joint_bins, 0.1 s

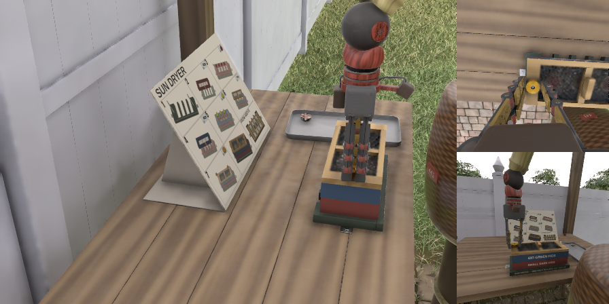R joints -22 5 36 108 1 31 35, 445 172 129, -1 0 -100, -24 -97 0, 36. Torso joints 288. Camera 737 1114 672, -4 -88 -47, -100 6 -2

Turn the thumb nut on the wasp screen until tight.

129 127 128 128 129 127 84 69 128
